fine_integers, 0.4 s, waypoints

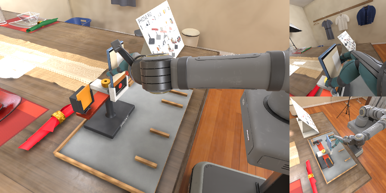R 579 121 245, 84 -11 -53, -13 -99 0, 64, tips 13 2 104, 18 79 105, 4 80 105. Base. Camera 367 526 515, 23 -73 -64, -95 -31 2
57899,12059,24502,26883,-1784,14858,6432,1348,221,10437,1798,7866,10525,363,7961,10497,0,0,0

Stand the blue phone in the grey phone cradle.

57884,11944,22995,26894,-1870,14809,4975,1223,4010,9742,1670,5364,10423,324,6693,10410,-11,-4,-1
